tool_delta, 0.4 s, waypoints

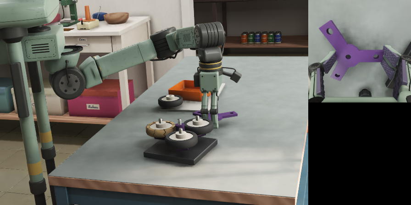R 133 510 1409, 0 100 0, -25 0 -97, 94. Base. Camera 543, -2 30 95, 100 7 0

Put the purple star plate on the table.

R500500507499500501489 B500500500
